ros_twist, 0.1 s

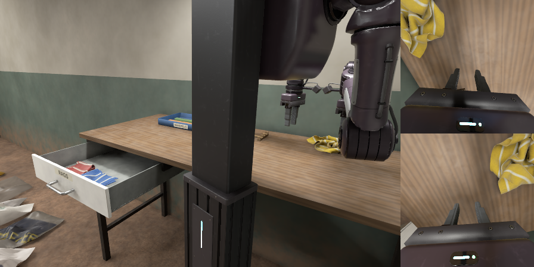R 397 -111 972, 0 0 -100, 100 -3 0, 37. L 405 100 971, -1 0 -100, -100 2 1, 36. Base. Camera -501 -384 1202, 62 73 -28, 76 -65 0

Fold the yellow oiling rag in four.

right_twist: {linear: {x: 0.000, y: 0.000, z: 0.000}, angular: {x: 0.00, y: 0.00, z: 0.00}}
right_gripper: {position: 0.037}
left_twist: {linear: {x: 0.000, y: 0.000, z: 0.000}, angular: {x: 0.00, y: 0.00, z: 0.00}}
left_gripper: {position: 0.036}
cmd_vel: {linear: {x: 0.042, y: -0.009}, angular: {z: 0.01}}
